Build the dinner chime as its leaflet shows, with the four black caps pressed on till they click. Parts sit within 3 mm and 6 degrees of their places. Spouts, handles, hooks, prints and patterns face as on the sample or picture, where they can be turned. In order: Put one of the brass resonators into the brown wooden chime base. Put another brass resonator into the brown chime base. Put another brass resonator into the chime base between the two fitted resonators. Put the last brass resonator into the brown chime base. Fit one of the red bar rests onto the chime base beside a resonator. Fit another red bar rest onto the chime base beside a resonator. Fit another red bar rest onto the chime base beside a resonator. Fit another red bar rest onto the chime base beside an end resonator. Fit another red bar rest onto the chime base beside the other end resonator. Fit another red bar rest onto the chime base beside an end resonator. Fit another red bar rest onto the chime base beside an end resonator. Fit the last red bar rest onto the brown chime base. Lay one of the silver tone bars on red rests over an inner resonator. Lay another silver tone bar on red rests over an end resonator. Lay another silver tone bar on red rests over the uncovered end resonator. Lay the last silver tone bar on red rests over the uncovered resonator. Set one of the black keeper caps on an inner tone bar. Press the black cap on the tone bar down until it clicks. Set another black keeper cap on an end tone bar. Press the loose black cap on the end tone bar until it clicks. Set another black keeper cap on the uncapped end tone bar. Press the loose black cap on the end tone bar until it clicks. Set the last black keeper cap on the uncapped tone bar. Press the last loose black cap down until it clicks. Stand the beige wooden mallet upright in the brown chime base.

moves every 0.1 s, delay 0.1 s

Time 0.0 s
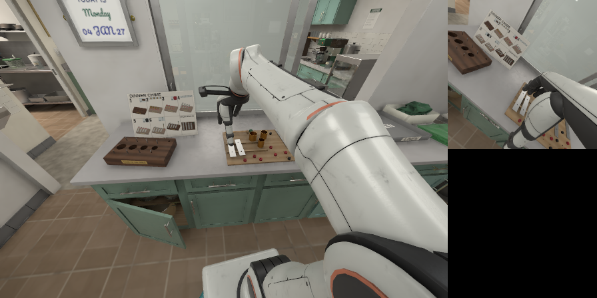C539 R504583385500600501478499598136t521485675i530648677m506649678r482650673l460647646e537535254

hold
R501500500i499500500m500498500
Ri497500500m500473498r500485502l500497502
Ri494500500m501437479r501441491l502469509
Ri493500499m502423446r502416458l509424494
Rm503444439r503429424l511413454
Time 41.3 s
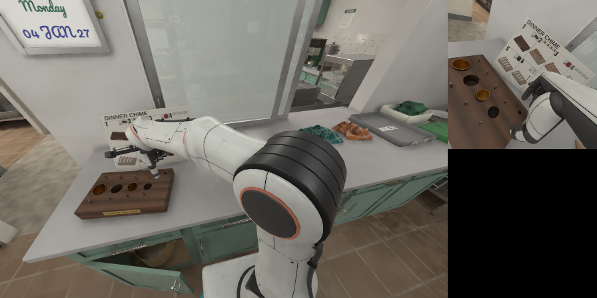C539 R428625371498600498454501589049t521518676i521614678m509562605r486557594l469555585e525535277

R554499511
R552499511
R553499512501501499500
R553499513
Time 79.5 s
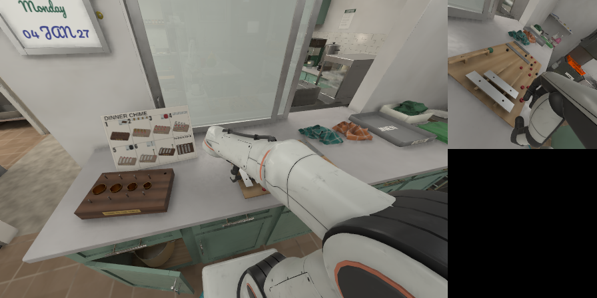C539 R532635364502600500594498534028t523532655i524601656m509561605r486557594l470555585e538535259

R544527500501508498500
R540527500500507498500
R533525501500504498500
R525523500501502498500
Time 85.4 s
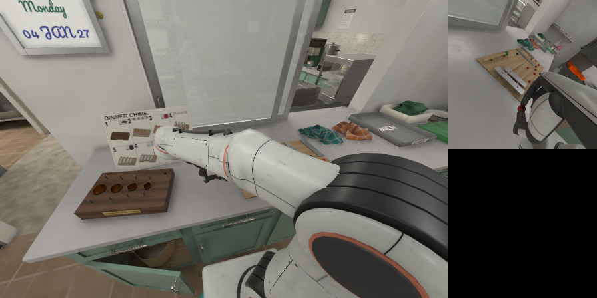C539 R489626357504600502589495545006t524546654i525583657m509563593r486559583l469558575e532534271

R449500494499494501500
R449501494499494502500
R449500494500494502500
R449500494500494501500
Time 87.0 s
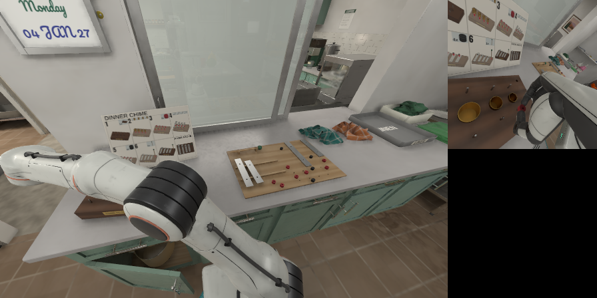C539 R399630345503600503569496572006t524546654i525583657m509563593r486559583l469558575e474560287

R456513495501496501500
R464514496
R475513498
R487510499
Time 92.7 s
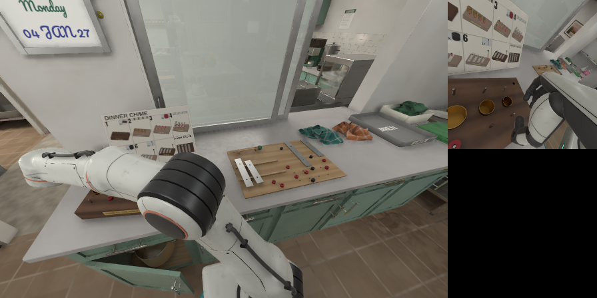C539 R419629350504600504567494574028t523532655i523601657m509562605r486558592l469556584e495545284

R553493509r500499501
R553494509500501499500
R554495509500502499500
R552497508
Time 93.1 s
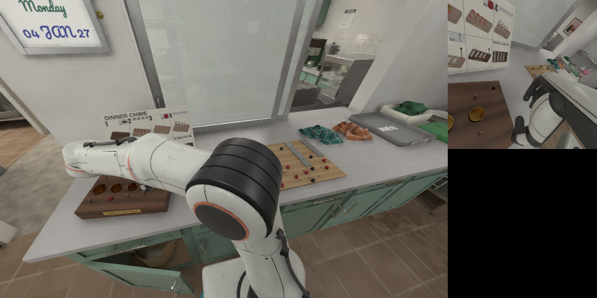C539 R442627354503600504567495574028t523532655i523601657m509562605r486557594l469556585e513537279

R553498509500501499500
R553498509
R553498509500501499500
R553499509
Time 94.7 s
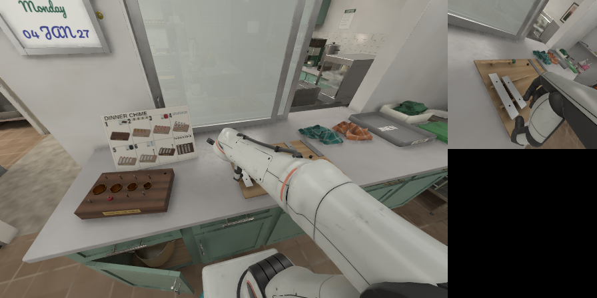C539 R533633370502600502570498571028t523532655i523601657m509562605r486557594l469556585e539537248

R549519509
R549521509501502498500
R548522508
R544523508
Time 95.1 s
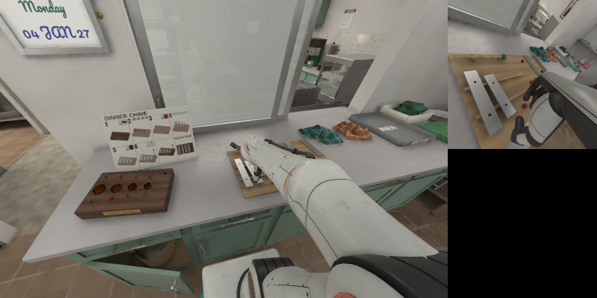C539 R554642373501600502571498570028t523532655i523601657m509562605r486557594l469556585e533536253

R536521506
R525518504
R514513503
R505507502
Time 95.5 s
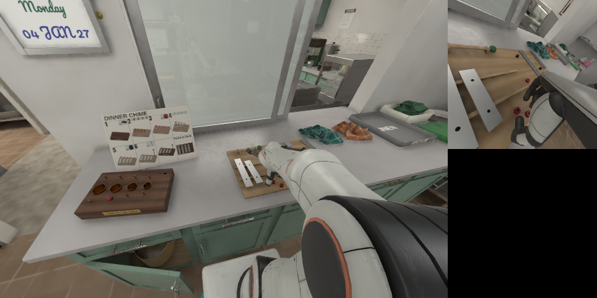C539 R567651375502600502572498570028t523532655i523601657m509562605r486557594l469556585e532535261

hold
R500500500
R500500500500500500500
hold
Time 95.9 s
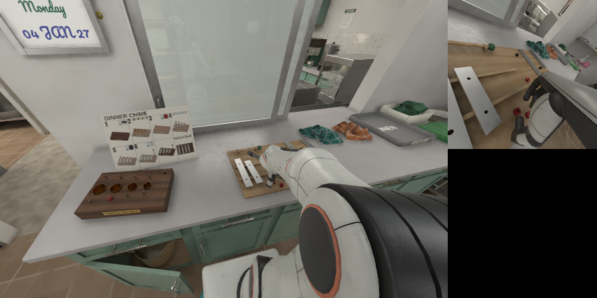C539 R568652376503600502572496570028t523532655i523601657m509562605r486557594l469556585e533535262

hold
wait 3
R499500500
hold
R500500500
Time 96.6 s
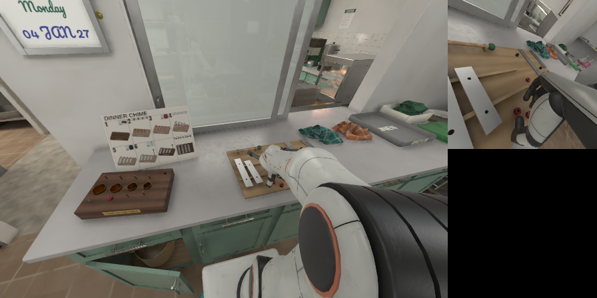C539 R567652376503600502572497570028t523532655i523601657m509562605r486557594l469556585e533535262

hold
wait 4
R500504500t501507500i500495500
R500508499
R501511499
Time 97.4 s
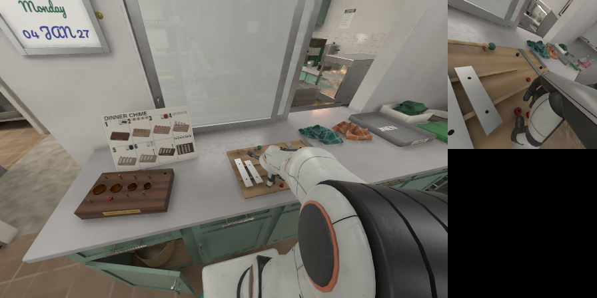C539 R567654376503600502572497570021t524537655i524598657m509562605r486557594l469556585e533534263

R501512500t500503500i501494500
R500510500
R500506500i501494500
R500503499t500502500i500495500
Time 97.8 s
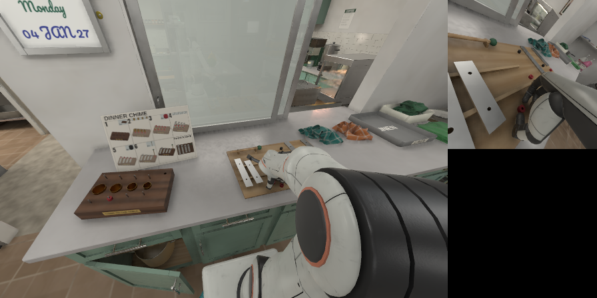C539 R568658376503600502572496570016t524540655i525592657m509562605r486557594l469556585e533534266

Ri500495500
Rt500503500i500495500
Rt500503500i500495500m500500501
Rt500504500i500495500
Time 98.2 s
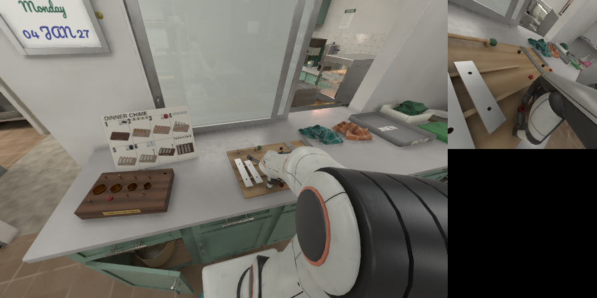C539 R568658376503600503571496570010t524543655i525587656m509562605r486557594l469556585e533534266

Rt500504500i500495500
Rt500504500i500496500
Rt500499500i500500501
Rt500501499i500499499m500500499r500500499l501500499
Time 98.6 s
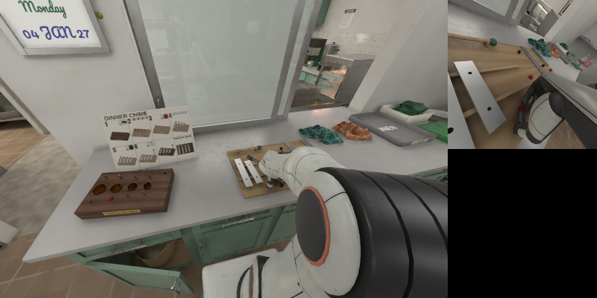C539 R568658376503600503571496570006t524545655i525584656m509562605r486557594l469556585e533534266

Rt501503498i501497498m500500496r500500496l501501496
Rt501505498i501495498m500499495
Rm500500495r500500496l501501496
Rt501505499i501495499m500500495r500500496l501501497
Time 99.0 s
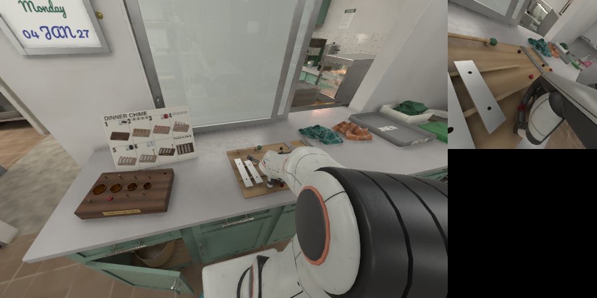C539 R568658376503600502571496570005t524546653i526582655m509561600r486557590l470557581e533534266

Ri500496499m500500496r500500496l501501497
R500498500t500504499m500500496r500501496l500501497
R499495500i500497499m500500496r500501496l500501497
R499490500t500502500i500498500m500500496r500501496l500501497
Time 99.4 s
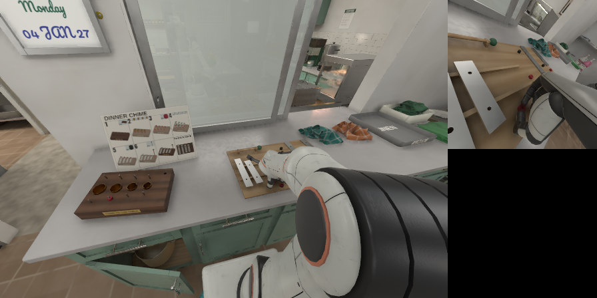C539 R567658376503600502572497570005t524546654i526582656m509561595r486558585l470558576e533534265

R497486500i500499500m500502498r499502498
R486481499m500501501r499501500l500499501
R473477499r500500502
R463472499t501502499m500500503l501499502
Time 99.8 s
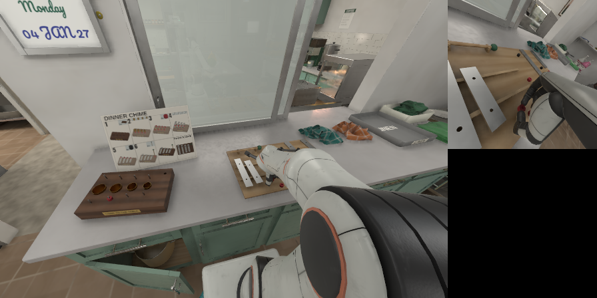C539 R561649376503600503572496570006t524546654i525583657m509562594r486559584l469558576e533535259

R458470499
R454469499
R454470500499499501500
R452472500499498501500t500503499i501496498r499500501
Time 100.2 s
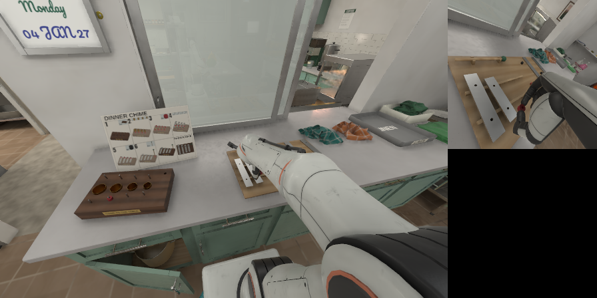C539 R542636375504600504572495570006t525546654i525583657m509563596r486559585l470557577e537536252

R452476499r499500500
R450480499m500500499
R449484499499499501500r500501499l500500499
R448487499499498501500
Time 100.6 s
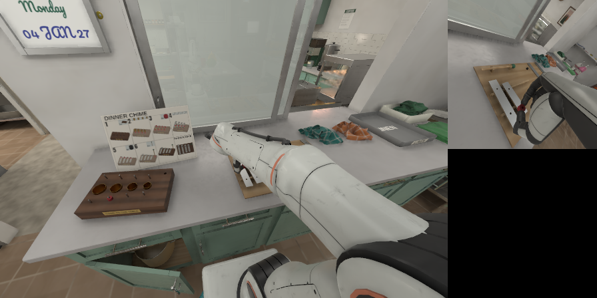C539 R520627375504600504571494571006t524546654i526583656m509563595r486559585l470557577e540535256

R447490499
R447494499
R446497499499499502500
R446499499
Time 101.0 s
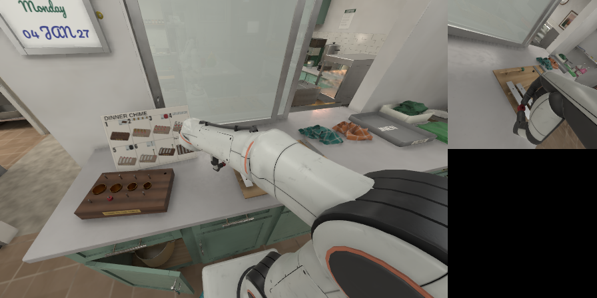C539 R497623374503600504570495571006t524546654i526583656m509563595r486559584l469557576e536534266

R447500499499499501500
R445501499
R446501499499499501500
R445501499
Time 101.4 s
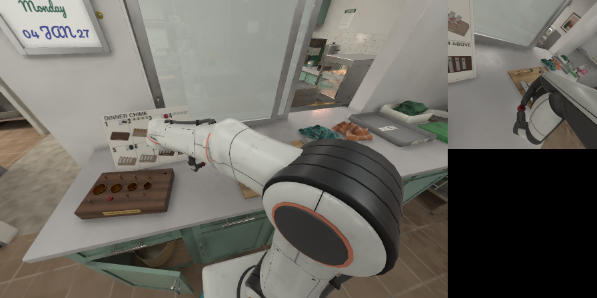C539 R473623373504600503569495572006t524546654i526583656m509563595r486559584l469557576e525535277

R446501499500498502500
R447501499
R446501498
R447503498500499501500
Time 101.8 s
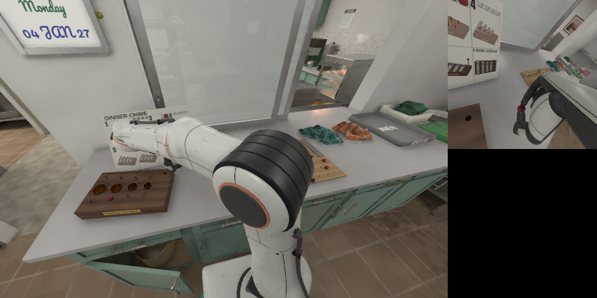C539 R449624373503600503568496573006t524546654i526583656m509563595r486559584l469557576e510539285

R447505499
R446506499500499501500
R447507499
R447509499500498502500
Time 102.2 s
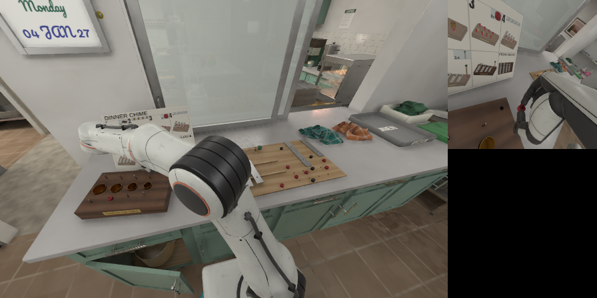C539 R425626372503600503568495573006t524546654i526583656m509563595r486559584l469557576e493548292

R448510499
R448512499
R452513499
R461515499500499501500
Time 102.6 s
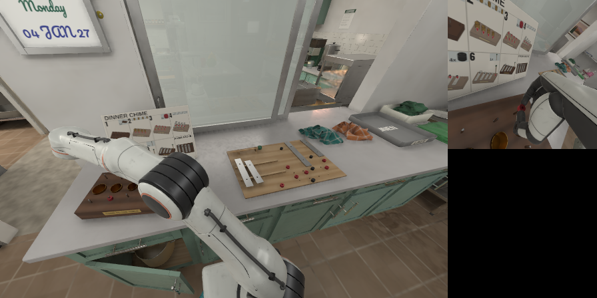C539 R403631371503600503567496574006t524546654i526583656m509563595r486559584l469557576e476563297

R472514499
R485511500
R496507500
hold
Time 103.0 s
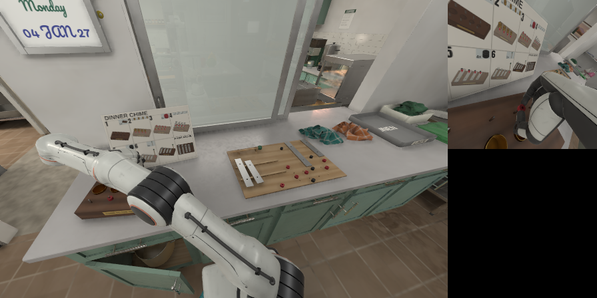C539 R394637371503600503566496575006t524546654i526583656m509563595r486559584l469557576e469571298

Rt500502500i500497499
Rm500500501r500500501l501500501
hold
Rt501503499r500499501
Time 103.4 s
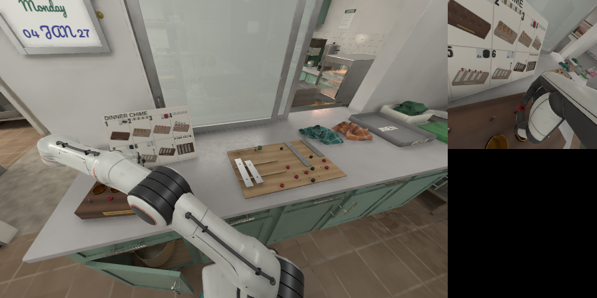C539 R394637371502600503566496575006t524545655i526583656m509562595r486559585l470557577e469570298

hold
hold
R502499499
hold
